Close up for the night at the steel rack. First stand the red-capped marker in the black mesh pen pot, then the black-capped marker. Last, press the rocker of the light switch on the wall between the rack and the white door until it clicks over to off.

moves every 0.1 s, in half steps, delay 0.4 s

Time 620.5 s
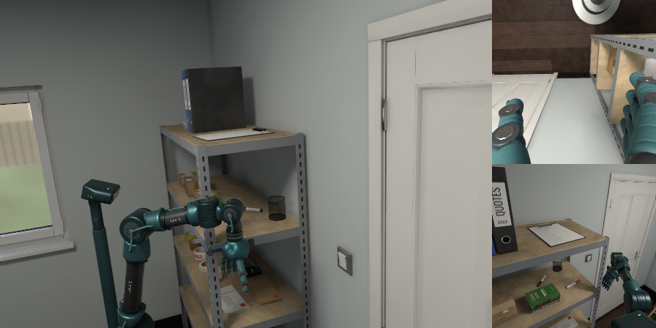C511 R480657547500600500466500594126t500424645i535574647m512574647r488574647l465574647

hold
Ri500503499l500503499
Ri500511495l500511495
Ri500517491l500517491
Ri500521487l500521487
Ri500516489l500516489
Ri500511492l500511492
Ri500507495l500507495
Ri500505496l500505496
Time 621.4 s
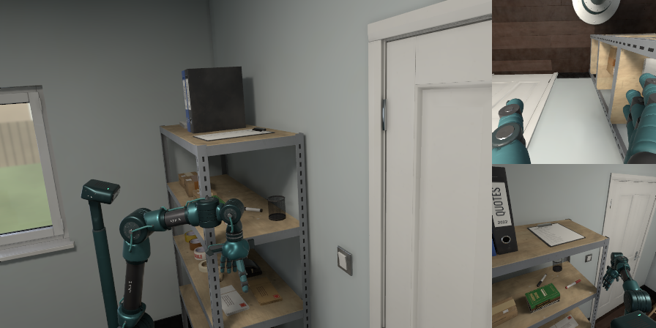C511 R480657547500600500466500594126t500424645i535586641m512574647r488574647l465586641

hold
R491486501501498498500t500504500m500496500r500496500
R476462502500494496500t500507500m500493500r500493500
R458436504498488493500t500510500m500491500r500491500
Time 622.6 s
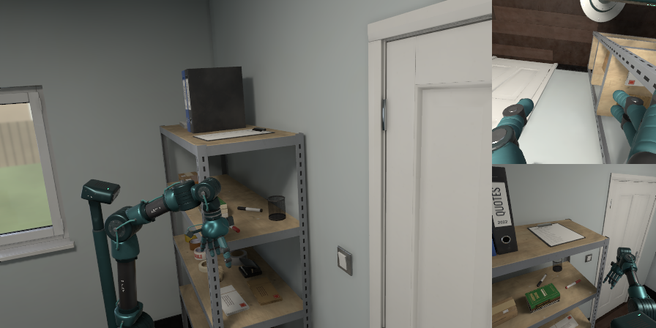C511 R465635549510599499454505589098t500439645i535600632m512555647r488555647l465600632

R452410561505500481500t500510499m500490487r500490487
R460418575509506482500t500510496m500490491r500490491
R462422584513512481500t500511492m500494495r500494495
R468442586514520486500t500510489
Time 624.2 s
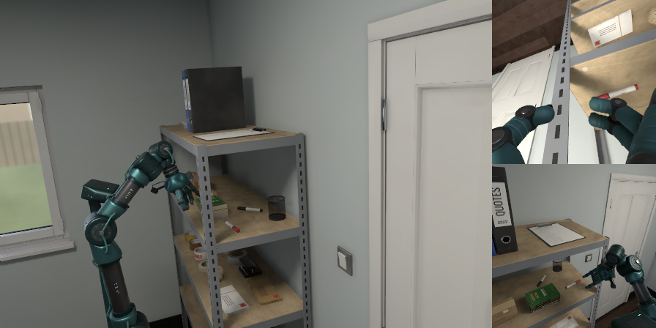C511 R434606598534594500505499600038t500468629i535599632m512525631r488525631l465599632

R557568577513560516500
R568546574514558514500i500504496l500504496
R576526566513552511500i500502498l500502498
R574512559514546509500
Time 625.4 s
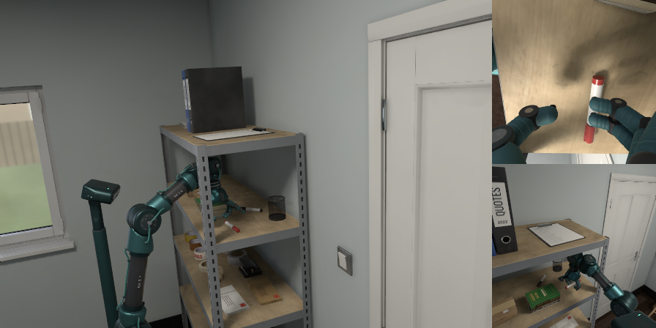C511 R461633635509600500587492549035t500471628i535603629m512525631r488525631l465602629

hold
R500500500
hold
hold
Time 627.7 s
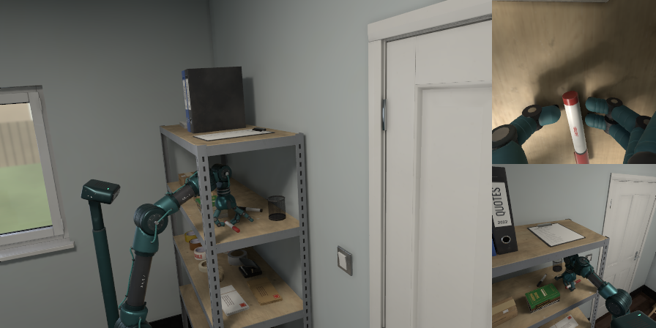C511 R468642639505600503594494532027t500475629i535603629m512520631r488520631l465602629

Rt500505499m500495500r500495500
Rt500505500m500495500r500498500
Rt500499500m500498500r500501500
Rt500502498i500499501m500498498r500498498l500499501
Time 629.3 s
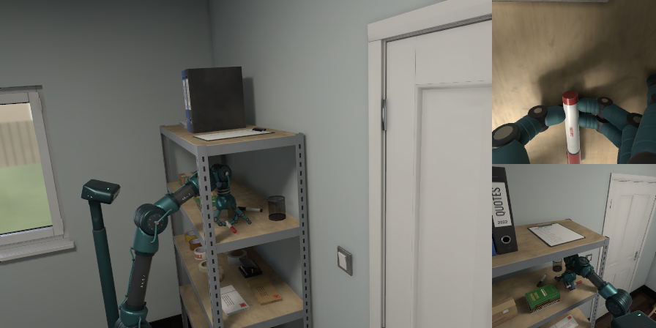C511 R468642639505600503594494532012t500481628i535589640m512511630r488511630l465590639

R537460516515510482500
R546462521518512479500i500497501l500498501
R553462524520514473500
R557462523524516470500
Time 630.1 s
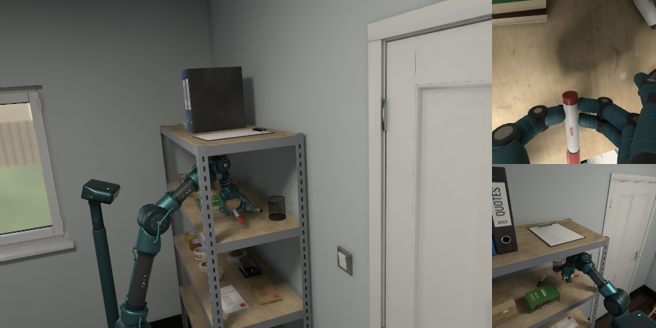C511 R479629644524596517594473521012t500481628i535578645m512511630r488511631l465579645

R569448528533516469500
R569444528535516470500
R568442529538516473500
R565438526538516473500
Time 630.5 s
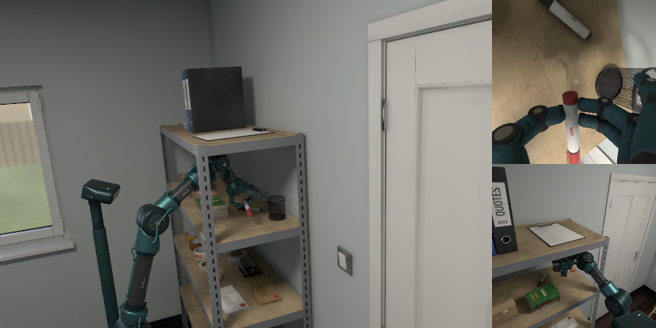C511 R493621650545584530588452502012t500481628i535577645m512511630r488511631l465579645

R560436522539516476500
R554438522537514480500
R547444522536512483500
R542448520535512485500
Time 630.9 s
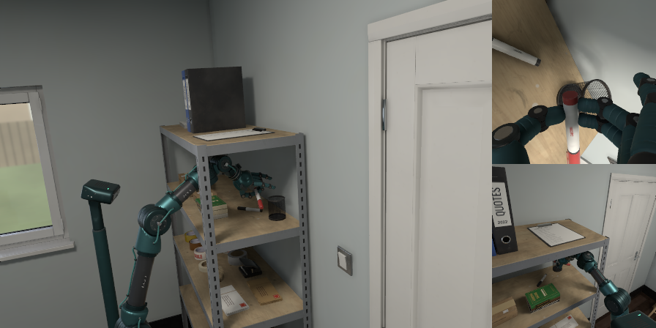C511 R506609655563565542577439480012t500481628i535577645m512511630r488511631l465579645

R532452518538512490500
R528462517537512497500
R522476515534512500500
R519488511530510500500
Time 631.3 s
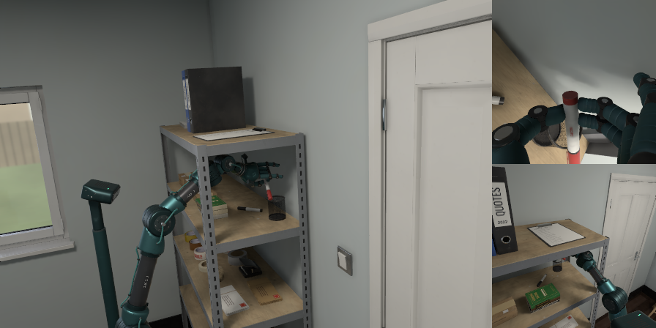C511 R517597660575545549566438458012t500481628i535577645m512511630r488511631l465579645

R512498507525508503500
R509502503520506503500
hold
R502502501504502500500
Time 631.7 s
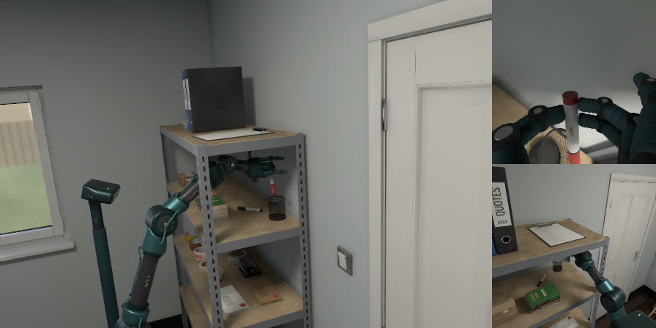C511 R522590663580532552560449439012t500481628i535577645m512511630r488511631l465579645

hold
hold
hold
R501514496506502502500
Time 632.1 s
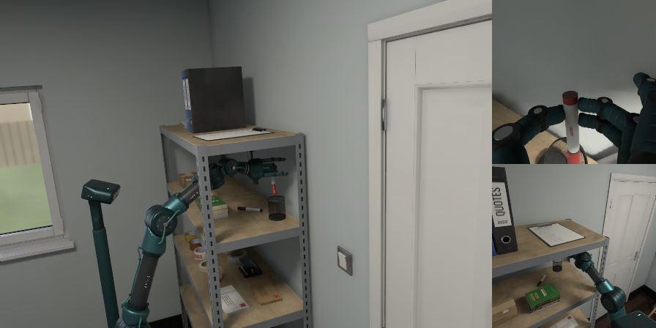C511 R524590664581527552559457431012t500481628i535577645m512511630r488511631l465579645

R505528491511506504500
R507544486517510506500
R507552486521510508500
R506556485521510508500
R505556487519510507500
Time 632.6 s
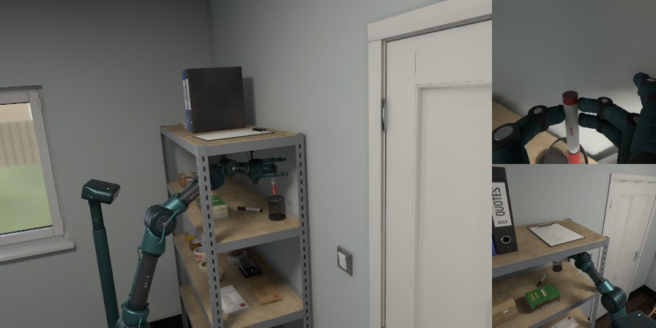C511 R524591664581526552558458430012t500481628i535577645m512511630r488511631l465579645

R504550489517510506500
R504546489517508506500
R503536491513506505500
R501530492511506504500
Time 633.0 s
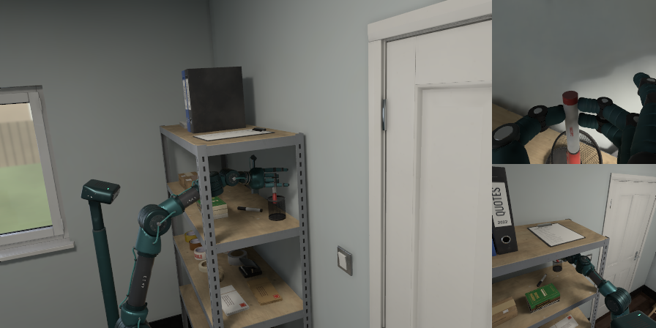C511 R526601661583524550555471422012t500481628i535577645m512511630r488511631l465579645

R502524494509506503500
R501518496508504503500t500505498m500496499r500496498
R501510498t500502499m500499499r500498499
R500504500502500501500t500499500m500500499r500501500
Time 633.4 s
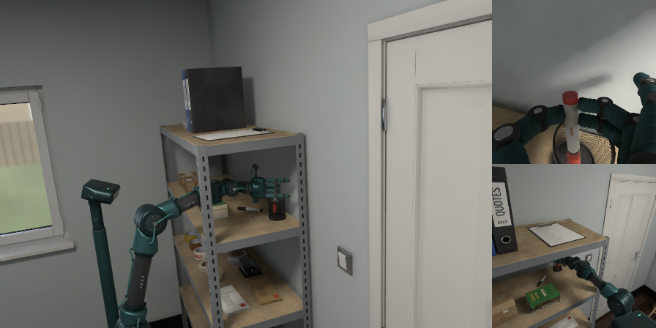C511 R526610659585521548551482416012t500481628i535577645m512511630r488511631l465579645

Rm500501500
Rt500499500m500501500r500501500
Rt500499500m500501500
Rt500497500m500503500r500503500
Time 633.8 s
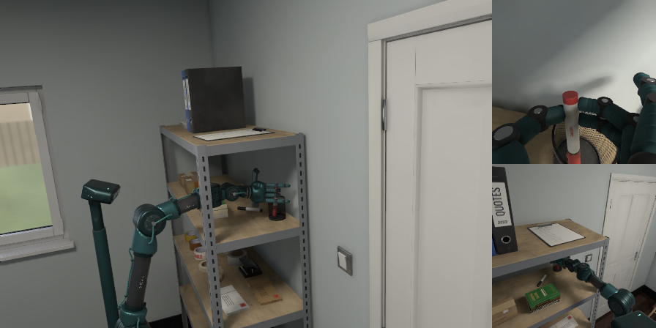C511 R527614658586520546549487414012t500481628i535577645m512511631r488512631l465579645

Rt500492501i500508496m500508500r500509500l500508496
Rt500493500i500516491m500509500l500514492
Rt500496500i500517490l500514492
Rt500499500i500516489l500511493
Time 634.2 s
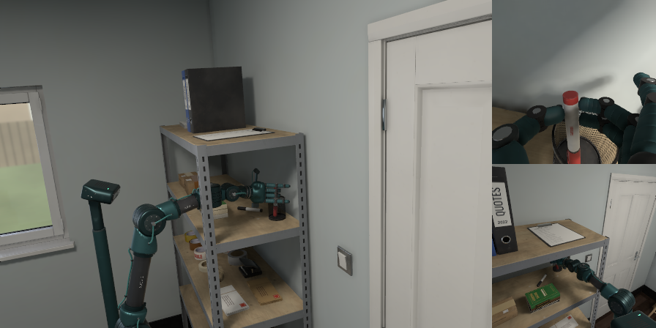C511 R527614658586520547549488414015t500480628i535577645m512513631r488513631l465579645

Rt500501500l500507494
Ri500507494l500505496
Ri500504497l500507494
hold
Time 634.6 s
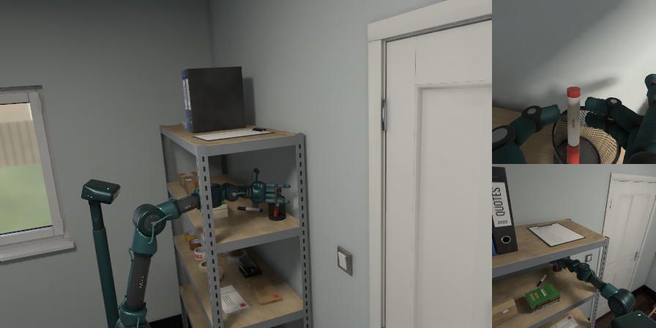C511 R527614658586520547549488414029t500474628i535591638m512521631r488521631l465591638

Ri500501499
Rl500502498
hold
R491492495
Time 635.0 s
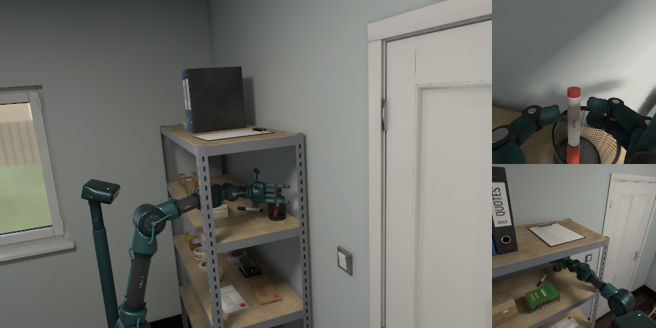C511 R527614658586520547549488414029t500475628i535601630m512522631r488522631l465600632

R476476485
R454464487493498502500l500503497
R437462502480492503500
R433474531463484503500t500497500m500503500r500504499
R436494557449478505500t500495500m500506500r500506499
R447518579446472508500m500505500
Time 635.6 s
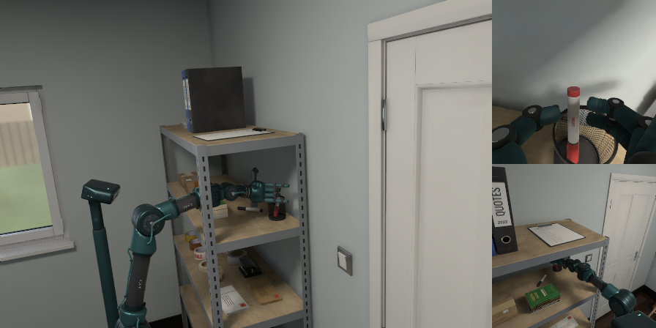C511 R525612657586520547549488414029t500475628i535602629m512522631r488522631l465601631

R451530586447470510500r500503500
R459536581455470513500
R463540576464472517500
R471542568473476520500
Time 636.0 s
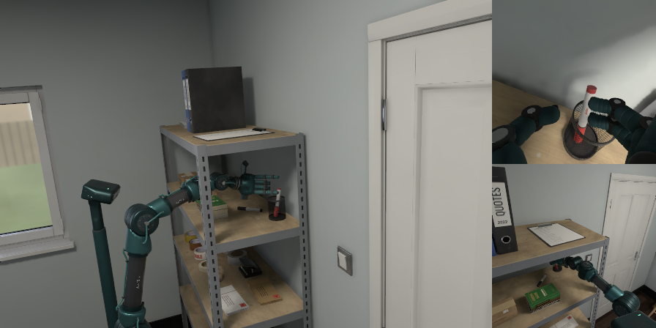C511 R514607659583530548555474421031t500474628i535602629m512524631r488524631l465601631

R477542557482480521500
R482544549485484522500
R487542540490490522500
R491540535490492520500
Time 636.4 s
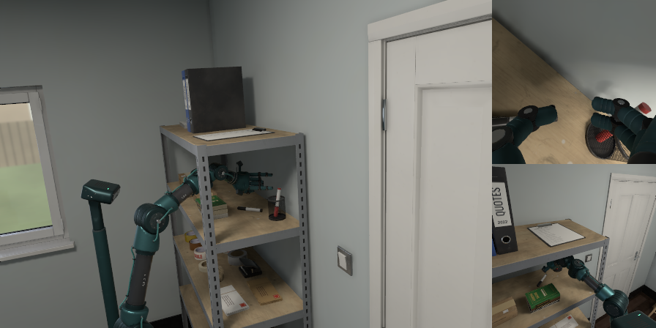C511 R503614678567555550574456449039t500471628i535602629m512528631r488528630l465601631

R494534528492494516500
R496530522493496512500
R496524518494498511500
R497516514
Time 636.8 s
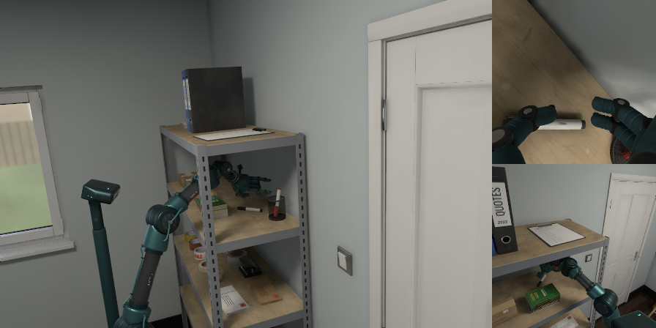C511 R499623688553569549585462462039t500470628i535602629m512528631r488528630l465601631

R500508506499498504500
hold
hold
hold
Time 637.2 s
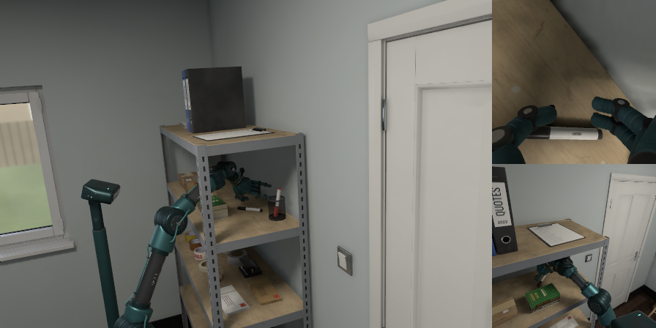C511 R498629693545576547589468466039t500470628i535602629m512528631r488528630l465601631

hold
R499512508496500505500
R499522515493500508500
R502530518492498510500
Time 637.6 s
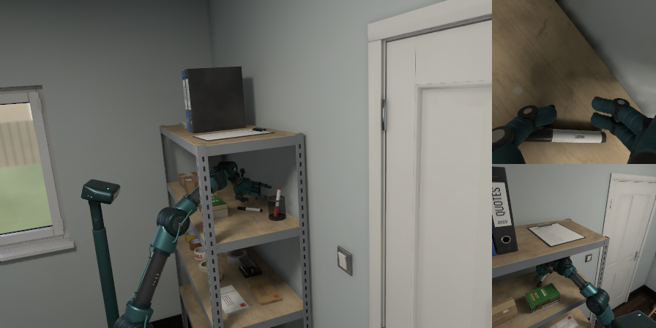C511 R498630693543577547589470467039t500470628i535602629m512528631r488528630l465601631

R500526511493498506500
R502526505496498505500
R497520501
R503518499500500500500
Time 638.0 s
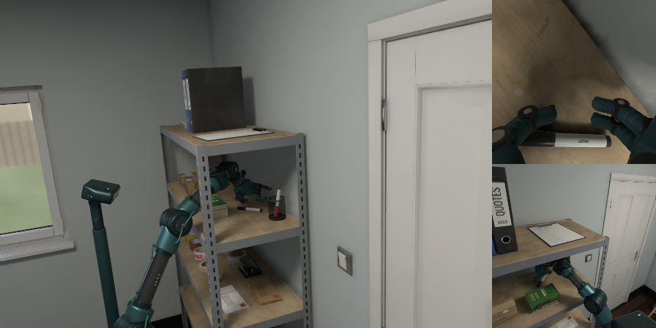C511 R497633695541580544591472468039t500470628i535602629m512528631r488528630l465601631

R499510497
R497506490
R494502481
R490500471
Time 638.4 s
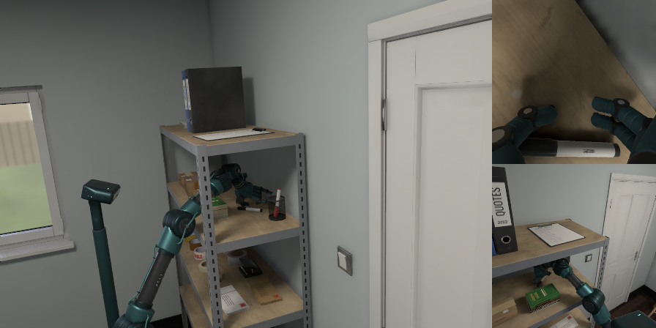C511 R498638696538582543592474470039t500470628i535602629m512528631r488528630l465601631

R488498464
R489500460
R489500460
R489500462
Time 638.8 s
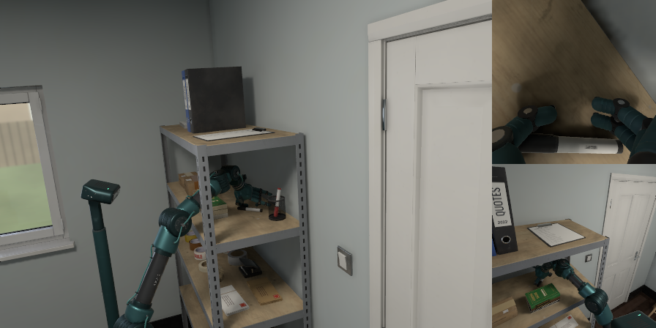C511 R497639694538582543591473470039t500470628i535602629m512528631r488528630l465601631

R486500463
R488500464
R489500462
R490500464
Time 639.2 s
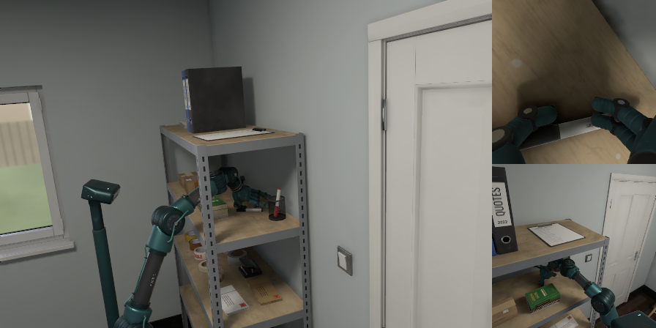C511 R495639686538582543591473470039t500470628i535602629m512528631r488528630l465601631

R489498466
R494494481
R498486495
R502482505
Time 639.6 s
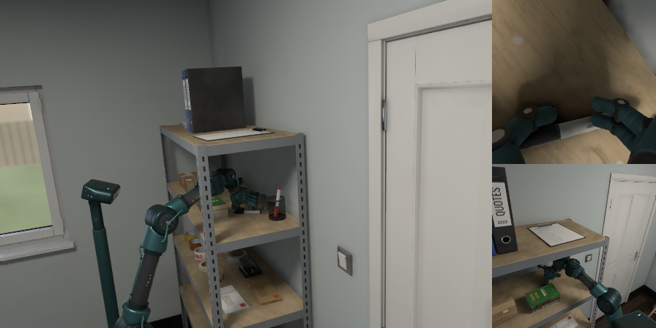C511 R492639678538582543591473470039t500470628i535602629m512528631r488528630l465601631

R502478505
R501486503
hold
hold
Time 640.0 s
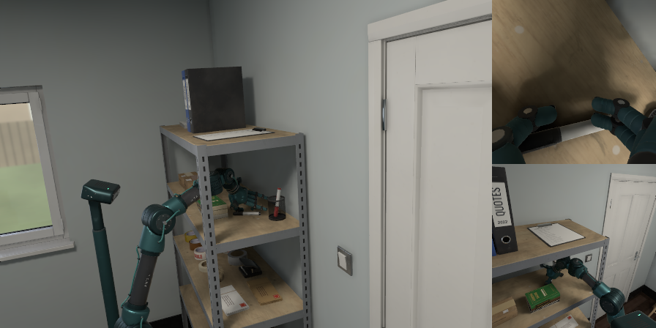C511 R491637675538582543591473470039t500470628i535602629m512528631r488528630l465601631

hold
hold
R500494511492488493500t500501500m500498500r500498500l500502498
R502488518481476482500l500503497
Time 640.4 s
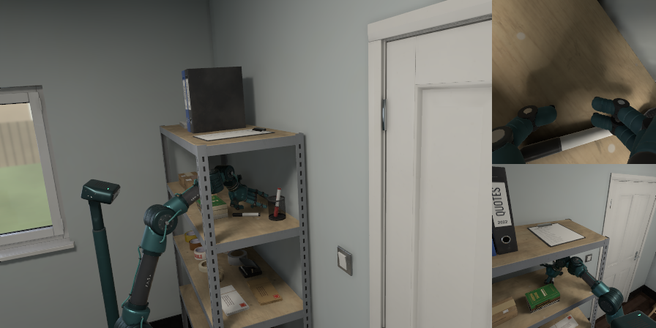C511 R491635676538582543591473470039t500470628i535602629m512528631r488528630l465601631

R507484515472462477500
R510482502467454475500
R514478486464448476500
R506476477462444482500
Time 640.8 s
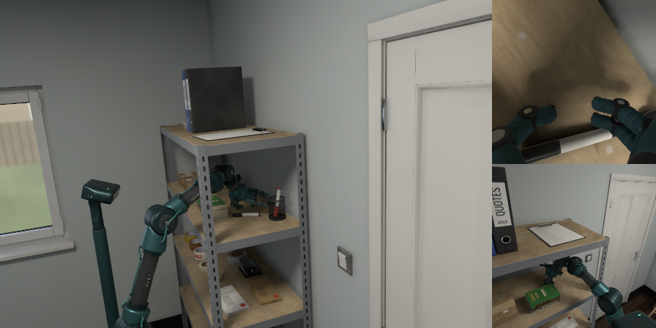C511 R491634677539582542592469475038t500471628i535602629m512527631r488527630l465600631

R500480472464450489500
R488492474467456496500
R479496475470460500500
R472504477471458504500
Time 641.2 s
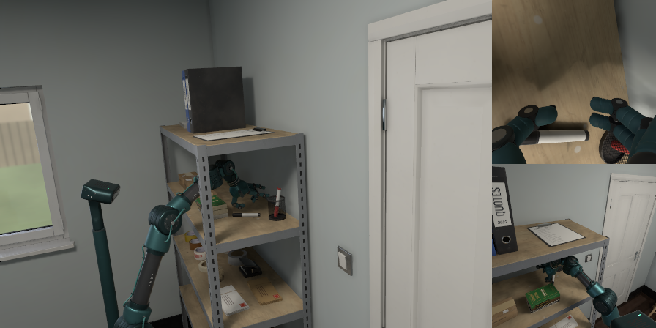C511 R493630676540584536587453514036t500471628i535602629m512526631r488526630l465600631

R467510479470454506500
R468516484473454505500
R471516485475458504500
R474512488481464506500
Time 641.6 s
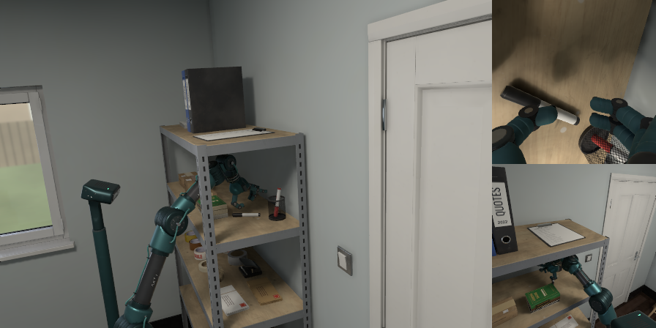C511 R490628671532590528576458550036t500471628i535602629m512526631r488526630l465600631

R481512493483470506500
R484512496487476506500
R489510496490480503500
R492506497495488502500
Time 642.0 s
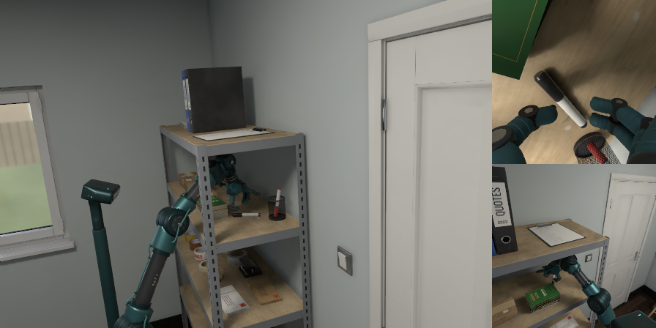C511 R484631668523595520557471576036t500471628i535602629m512526631r488526630l465600631

hold
hold
hold
R496508500495490502500
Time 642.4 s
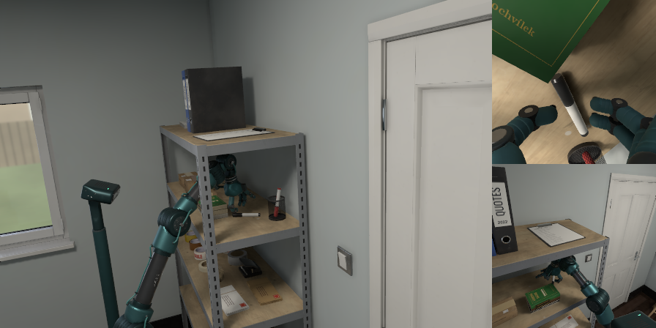C511 R481633667517597515545479587036t500471628i535602629m512526631r488526630l465600631

R491518501492482504500
R489526500492480505500
R490528498494484504500
R496528500495490502500
R497524501
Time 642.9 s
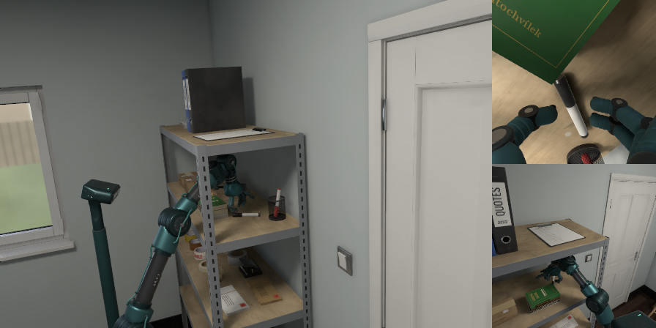C511 R480633667516598514542481588036t500471628i535602629m512526631r488526630l465600631

R500518500
R500512500
hold
hold
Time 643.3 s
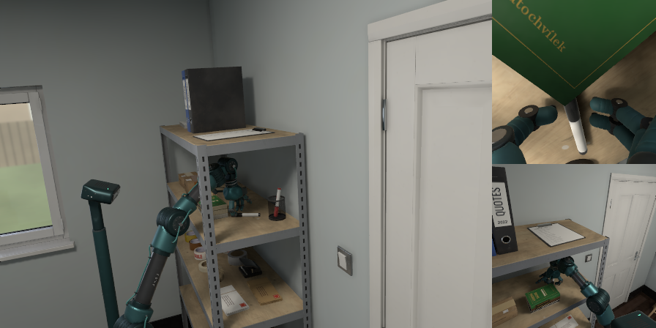C511 R479639667511599511532486594036t500471628i535602629m512526631r488526630l465600631

Rt500501500m500498500r500499500l500502498
Rt500504500m500495500r500495500
Rm500495500
Rt500504500m500495500r500495500
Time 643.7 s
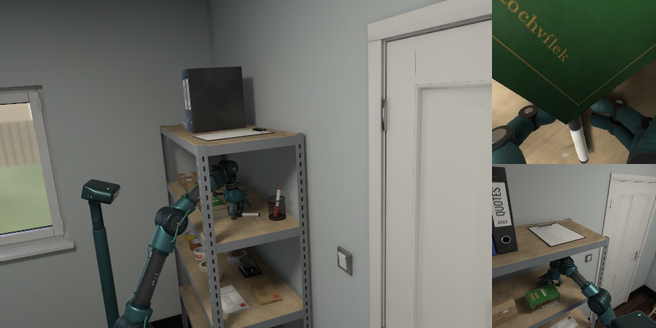C511 R479642667511599510532486594036t500471628i535602629m512526631r488526630l465600631

Rt500504500m500495500r500495500
Rm500495500r500495500
Rt500503500m500495500r500495500
Rt500504500m500495500r500495500
Rt500504500m500495500r500495500
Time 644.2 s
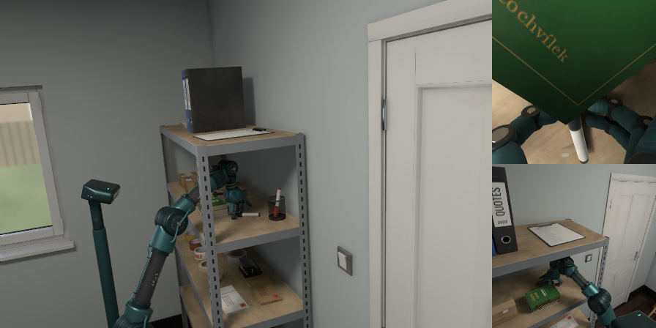C511 R479642667511599510532486594028t500474628i535602629m512520631r488521630l465600632

Rt500505500m500495500r500495500
Rt500505500m500495500r500500501
Rt500500499m500495500r500501500
Rt500501499m500499499r500498499
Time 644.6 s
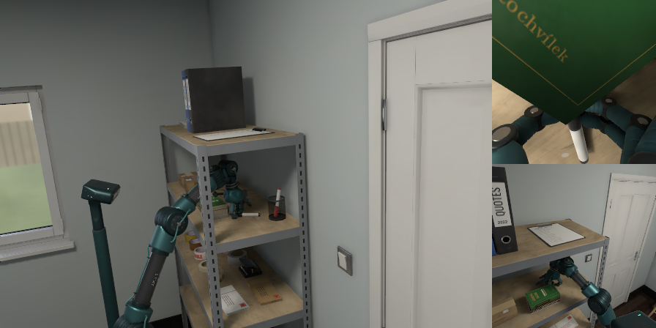C511 R479642667511599510532486594019t500478629i535602629m512514631r488515630l465600632

Rt500504498i500498502m500497498r500495498l500501499
Rt500507497i500495504m500496497r500493497l500497502
Ri500494505l500494505
Rt500508496i500494505m500494497r500494497l500494504
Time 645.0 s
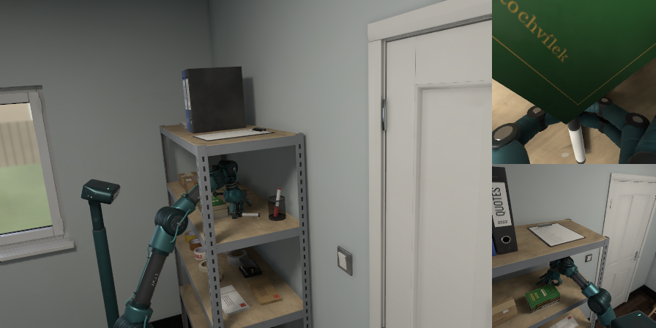C511 R479642667511599511532486594015t500480629i535602629m512511632r488514631l465600632

Ri500494505l500496503
Ri500493505l500497502
Rt500507497i500493504l500495503
Ri500493504l500497502
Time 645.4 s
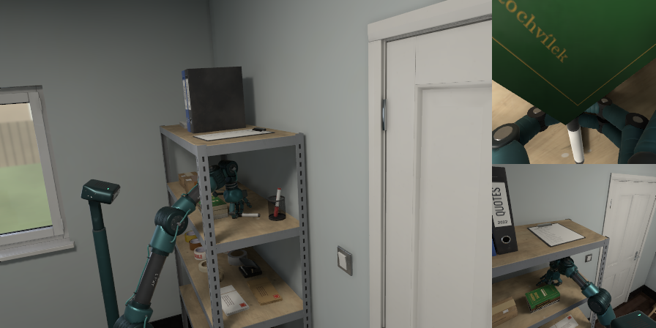C511 R479642667511599511532486594013t500480629i535598633m512511631r488512630l465594637

Ri500493504l500497502
R503496499i500493504l500497502
R504488495i500493503l500498501
R509474493503504499500i500494503
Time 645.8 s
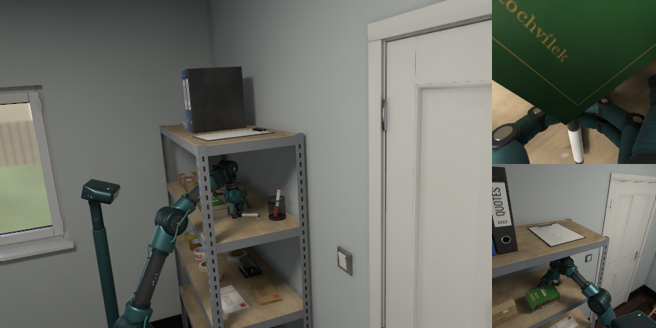C511 R479642667511599511532486594013t500480629i535589639m512511631r488512630l465588640

R515460488508514496500
R523454489514526490500i500497502l500498501
R529452490520538486500
R533454491527546484500
